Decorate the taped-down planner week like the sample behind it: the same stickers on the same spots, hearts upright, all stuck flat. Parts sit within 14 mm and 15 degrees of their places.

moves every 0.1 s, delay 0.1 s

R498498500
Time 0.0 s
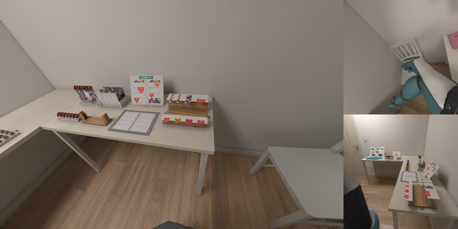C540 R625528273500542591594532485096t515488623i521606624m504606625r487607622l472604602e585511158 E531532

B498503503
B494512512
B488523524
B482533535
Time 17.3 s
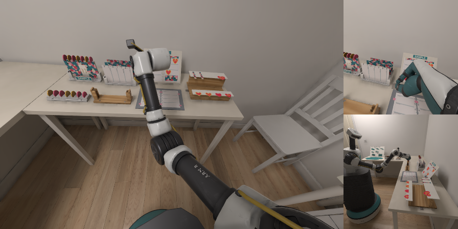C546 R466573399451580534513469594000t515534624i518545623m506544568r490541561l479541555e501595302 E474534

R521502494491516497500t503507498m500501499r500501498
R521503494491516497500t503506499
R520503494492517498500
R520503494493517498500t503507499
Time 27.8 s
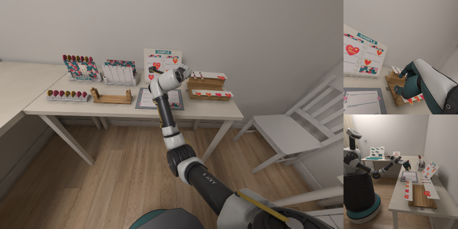C546 R518583403519577560535437570013t515527624i515567625m506543575r490540566l478539559e517611297 E474534

R504494502502495490500
R501497500
hold
R499498498501500500500
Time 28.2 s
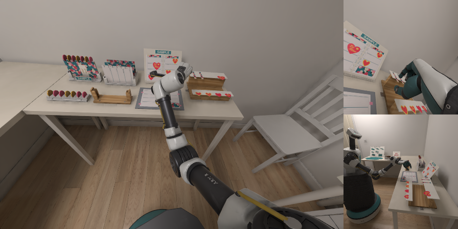C546 R519582404523575562526433570013t515527624i515567625m506543575r490540566l478539559e518612297 E474534

hold
hold
hold
B504500495
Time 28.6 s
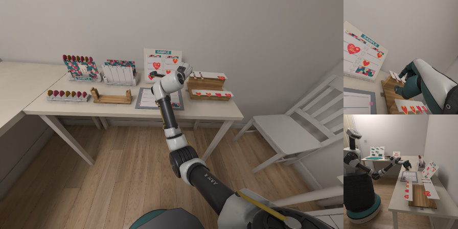C546 R519582404523574563526433569013t515527624i515567625m506543575r490540566l478539559e518612297 E474534

B512500485
B520499475
B528498466
B534498459
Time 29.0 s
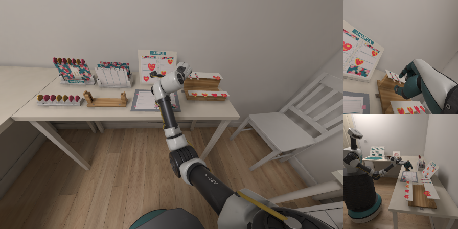C546 R519582405523574563526433569013t515527624i515567625m506543575r490540566l478539559e518612298 E474534

B539498452
R499498499 B540498450
B542497448
B541497448
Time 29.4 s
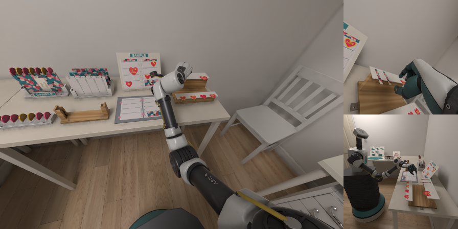C546 R519582404523574563526433569013t515527624i515567625m506543575r490540566l478539559e519612297 E474534

B539497451
B535498456
B529498464
B522499472
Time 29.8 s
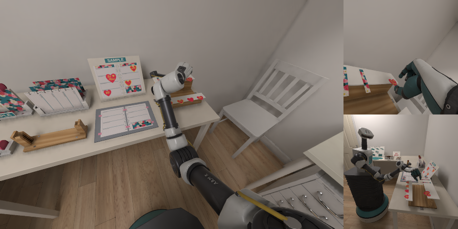C546 R519582404523574563526433570013t515527624i515567625m506543575r490540566l478539559e519612296 E474534

B516499480
B507500491
hold
hold
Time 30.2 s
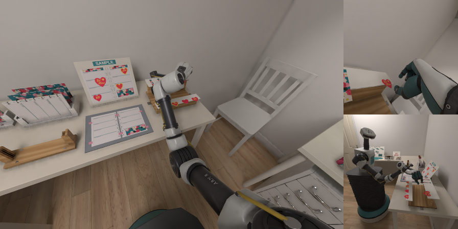C546 R519582403523574563526433569013t515527624i515567625m506543575r490540566l478539559e519612296 E474534

hold
hold
hold
hold
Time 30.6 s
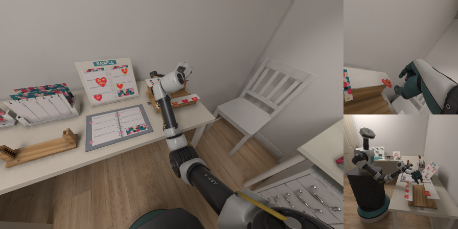C546 R519582404523574563526433569013t515527624i515567625m506543575r490540566l478539559e518612297 E474534

hold
R502508502
R505518507
R506523513
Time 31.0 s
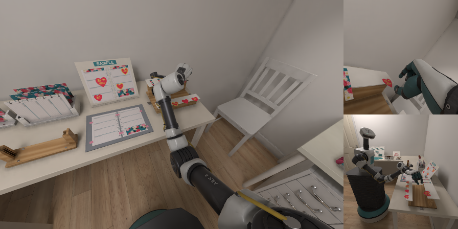C546 R520586406523574563526433569013t515527624i515567625m506543575r490540566l478539559e520613296 E474534

R506521517
R505518517
R504514515
R503509511500500500500
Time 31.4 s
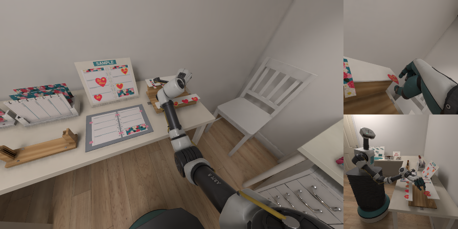C546 R522594412523574563526433569013t515527624i515567625m506543575r490540566l478539559e523613297 E474534

R502505507
R501501503
R500499500
hold
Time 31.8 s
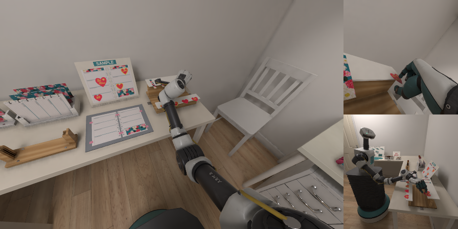C546 R523597415523574563526433570013t515527624i515567625m506543575r490540566l478539559e525612299 E474534

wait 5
R499497504
R499496509
R500495508
R500494504
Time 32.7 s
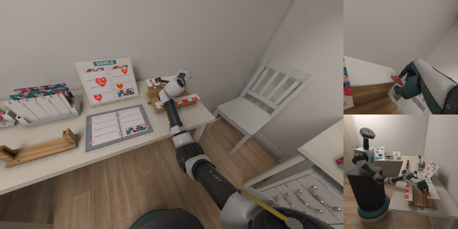C546 R523596418524574563526433570013t515527624i515567625m506543575r490540566l478539559e524610301 E474534

R500491501
R500491500
R500491499
R500491499
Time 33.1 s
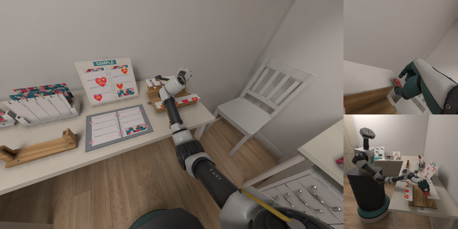C546 R523594419524574563526433570015t514525625i515567625m506543575r490540566l478539559e524608302 E474534

R500490498t501502500
R499490498
R499491497t501505499
Rt501504499
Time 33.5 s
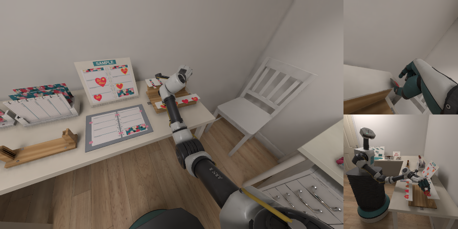C546 R523591419523574563526433569013t515527624i515567625m506543575r490540566l478539559e524608302 E474534

hold
hold
hold
hold
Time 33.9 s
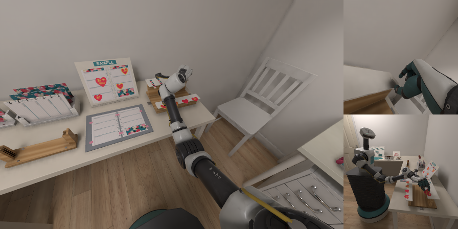C546 R523591419523574563526433570011t515528624i515567625m506543575r490540566l478539559e524608302 E474534

Rt500499500i500495500
R499498498t500498500
R499498497i501495500
Ri501495500
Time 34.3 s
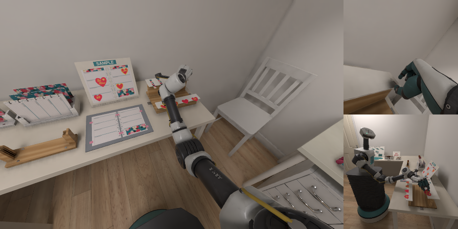C546 R523591419523574563526433570011t515527624i515562625m506543575r490540566l478539559e524608302 E474534

R500497498t500499500i501495500
R500497498i500495500
Ri500495500
R499498497i500495500
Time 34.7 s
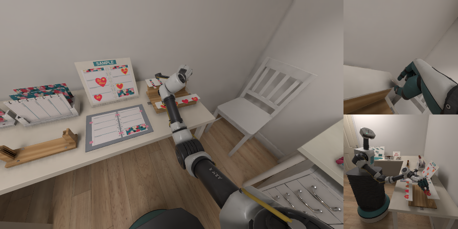C546 R523591419523574563526433570008t515526624i516556626m506543575r490540566l478539559e524608302 E474534

Ri501494500
Rt500504500i500496499m500500499r500500499
Rt501505499i501496497m500500497r500500497l501500497
R500497498t501508499i501496498
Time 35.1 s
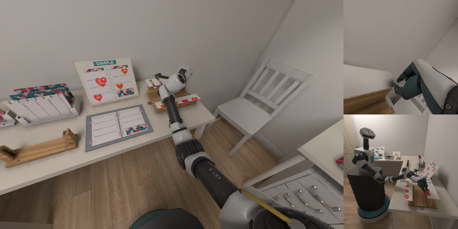C546 R523591418523574563526433570002t515529624i517549625m506543573r490540565l479539559e524608302 E474534

R499497497t500508499i501496498m500500497r500500497
Ri500497500m500500497r500500497l500500498
R499497498m500500497l500500498
R500496498t500502500i500497499m500500497r500501498l500501498
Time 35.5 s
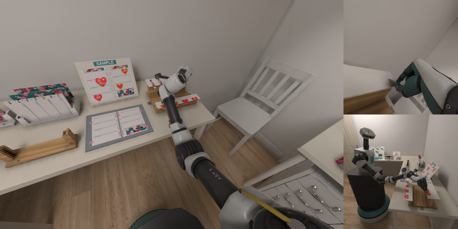C546 R523591418523574563526433570000t515534623i517547624m506543569r490540561l479539555e523608302 E474534

R500493498t501504499i501495498m500500497
R500491499t501505499m500501498r500501499l500501499
R500487499r499501499
R500483499
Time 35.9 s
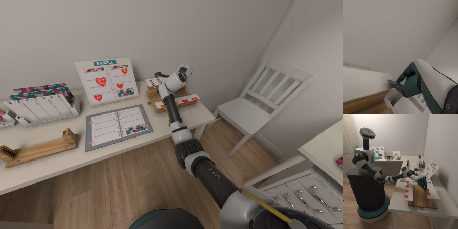C546 R523588418523574563526433570000t515534624i518546624m506544567r490541560l478541554e523607303 E474534

R499476498
R499473498
R499481498
hold
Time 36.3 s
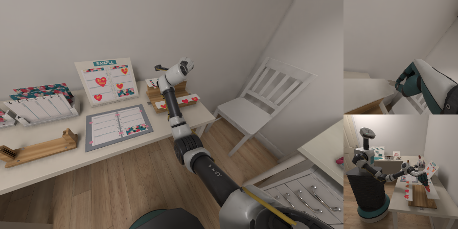C546 R523580418523574563526433570000t515534624i518546624m506544566r490541559l478541554e522604305 E474534

hold
hold
B499501501
B496506507
B489517519
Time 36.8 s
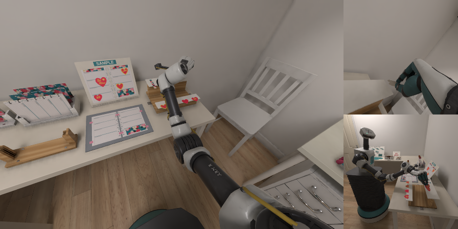C546 R523579418523574563526433570000t515534624i518546624m506544566r490541559l478541554e521603305 E474534

B481529532
B475537541
B471543547
B470544549
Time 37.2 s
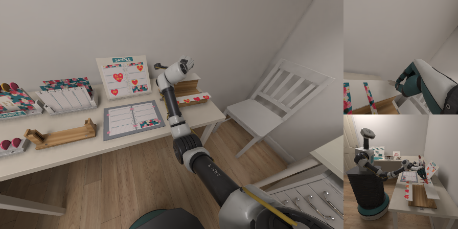C546 R522579417523574563526433570000t515534624i518546624m506544567r490541559l478541554e517603302 E474534

B471542547
B476534540
B482526530
B490515517
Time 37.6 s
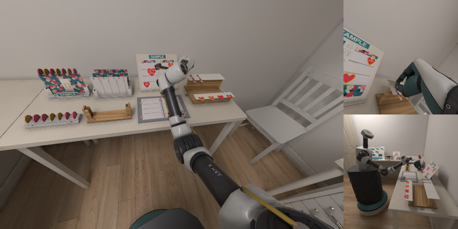C546 R523579418524574563526433569000t515534624i518546624m506544566r490541559l478541554e521603305 E474534

hold
hold
hold
hold
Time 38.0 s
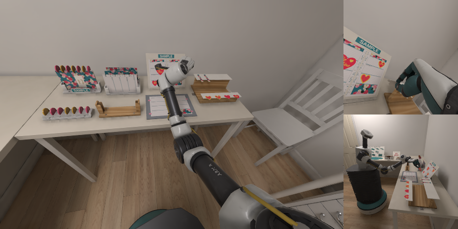C546 R523580418524574563526433570000t515534624i518546624m506544567r490541559l478541554e522603306 E474534

hold
hold
hold
hold
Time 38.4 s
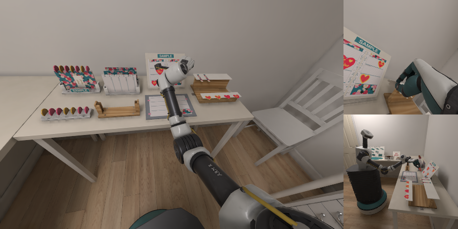C546 R523579418523574563526433570000t515534624i518546624m506544567r490541559l478541554e522603305 E474534

hold
hold
R494492494498502501500
R488488488495504503500
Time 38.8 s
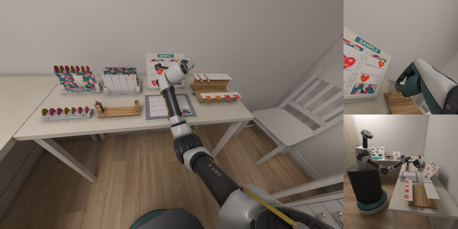C546 R523579418524575562526433570000t515534624i518546624m506544567r490541559l478541554e521603305 E474534

R480494481493507505500
R475506477491509506500
R471516475490511507500
R470520473489512506500
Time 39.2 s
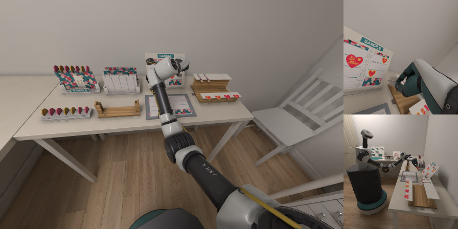C546 R512581408523584549542446573000t515534624i518546624m506544566r490541559l478541554e510600304 E474534

R470525473490512505500
R472528474492512504500
R477529478493510503500
R481530482494508502500
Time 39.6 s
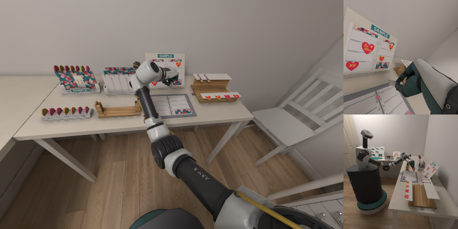C546 R501594397525591534557458571000t515534624i518546624m506544566r490541559l478541554e500599298 E474534

R485529486496507501500
R489526490498505501500
R493522494499503501500
R496519496
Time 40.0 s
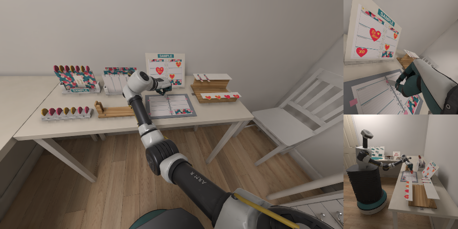C546 R496606393526592528563462568000t515534624i518546624m506544567r490541559l478541554e498602295 E474534

R498514497
R499509498
hold
hold
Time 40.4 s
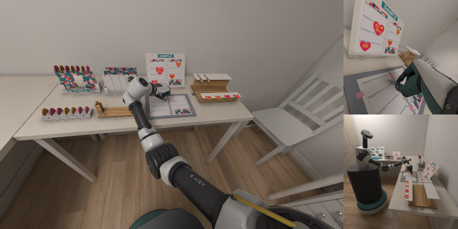C546 R495611393525593528563462568000t515534624i518546624m506544567r490541559l478541554e498603293 E474534

R500498499
hold
R499499498499500500500t501504499i500497499
R497501497497500502500t500501500i500499500
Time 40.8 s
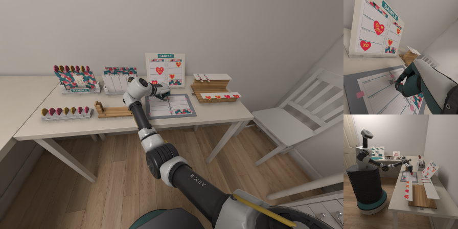C546 R495611393525593527563463568000t515535624i517547624m506544566r490541559l478541554e498603293 E474534

R495503495496500504500t500499500i500501500
R495505495495500505500t500497500i500503500
R496507496494500506500t500497500i500504500
R498507497492500507500i499505501
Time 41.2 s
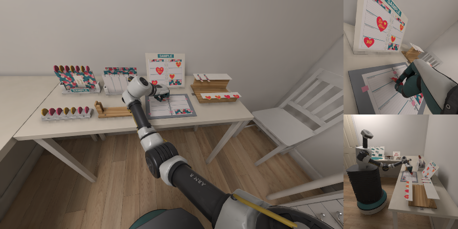C546 R493614391519596520566472570000t515531624i518545624m506544567r490541559l478541554e498602294 E474534

R499507497491500508500i499506501
R500505498491500508500i499507500
R501504499490500509500i499508500
R501503500491500508500t500501499
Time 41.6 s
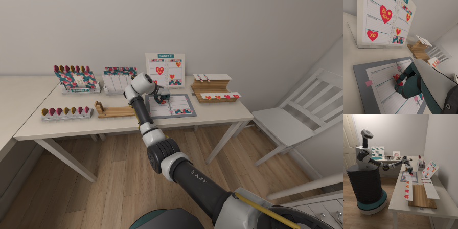C546 R493618390506600507568491573002t515530624i517550624m506544567r490541559l478541554e500599298 E474534

R500502500493500507500i500501500
R500502499495500504500
R500501499497500502500t500503500i499505501m500499507r500499506l501498505
R499501498499500501500t500503500m500499506r500499505l501499504
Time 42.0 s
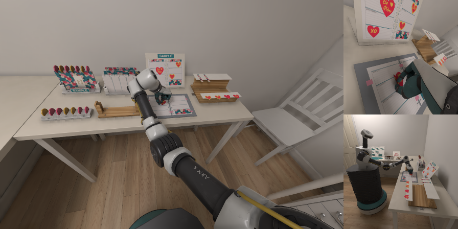C546 R492619390499600499568501573002t515530624i517550623m506544568r490541561l478540555e501597301 E474534

Ri499505502m500500503r500500503
Rr500500499l500500499
Rm500500498
R500501499499500500500t501502500m500500499r500500499
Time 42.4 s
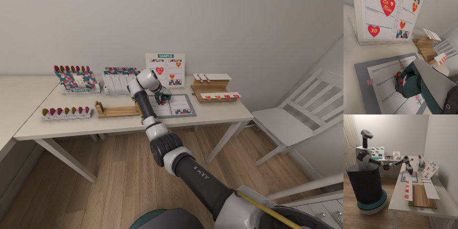C546 R492619390499600499568501573001t514531624i517552624m506544571r490540563l479539557e501597301 E474534

R498500497497500502500t501499500i499508502m500500501r500500501l501500500
R497499494494500505500t501493500i498516502m500500502r500500502l500500502
R496498494492500507500t500488500i498521501m500500502
R496498495492500507500t500487501i498521502m500500502r500500502l500500502
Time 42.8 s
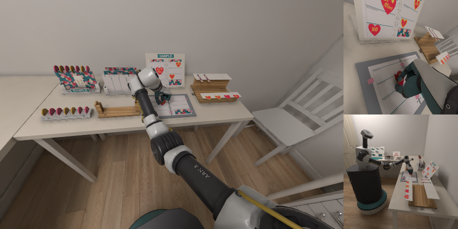C546 R491619389492599492568511573010t515527624i516561624m507544573r490540564l478539558e501595302 E474534

R498498497495500505500i499518501r500500502
Rt500498500i499514501
Ri499513501
hold
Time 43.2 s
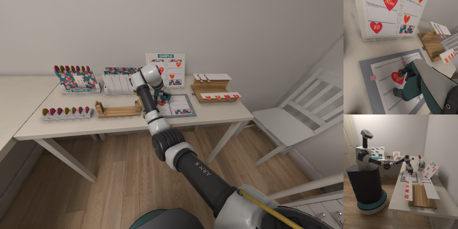C546 R490618388488598488567517572023t515520624i515572624m507544574r490540566l478539559e502594304 E474534

R501501499500500499500i499511501
R502501498503500496500i499510501
R502501497506500494500
R503501495505500496500
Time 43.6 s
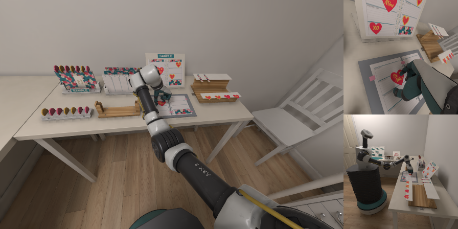C546 R491618388492599492568511573026t515520624i515579625m507544574r490540566l478539559e501595302 E474534

R505500495502500498500i499504500
R503500501i499501500
R498500506i500499500
R492500500i500498500
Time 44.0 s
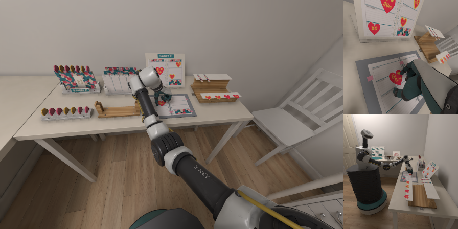C546 R491618389494600494568508573027t515520624i514580625m507544574r490540566l478539559e501596302 E474534

R486500492i501498500
R482500494i501496500
R481500500i501495500
R488500496i501494500
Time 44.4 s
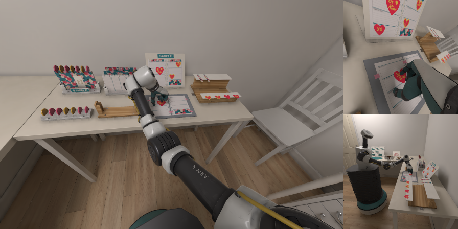C546 R485618388494600494568508573026t515520624i514578625m507544574r490540566l478539559e498593301 E474534

R496500488i501495500
R504500485
R509500487i501497500
R511499489
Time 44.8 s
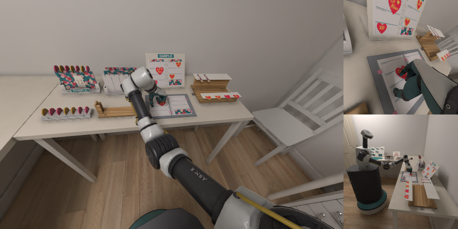C546 R486618383494600494568508573023t515520624i516573625m507544574r490540566l478539559e498598298 E474534

R512499492
R511499499
R509498505i499501500
R505493505i499502501
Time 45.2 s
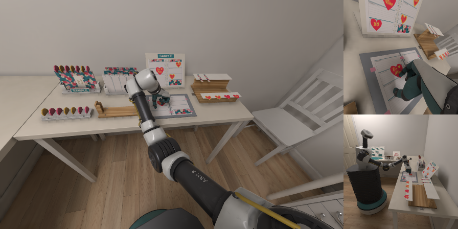C546 R490618383494600494568509573022t515520624i516571625m507544574r490540566l478539559e500600298 E474534

R501486501i499503501
R499476499
R499471498i500501499
R500478498
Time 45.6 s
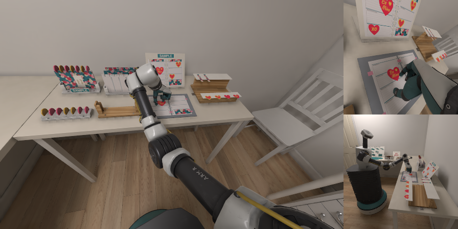C546 R491610383494600494568509573024t515520624i515574626m507544574r490540566l478539559e499596300 E474534

hold
hold
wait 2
R500498499
R503493501501498501500t500505500i500496500
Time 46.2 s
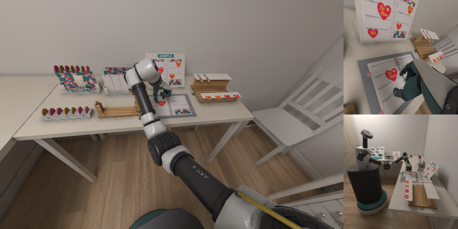C546 R491608383494600494568509573024t515520624i515574625m507544574r490540566l478539559e499595301 E474534

R509484503501495503500
R517478506502491505500i500496500
R524478509504487507500t500504500i500496500
R529482511506485509500
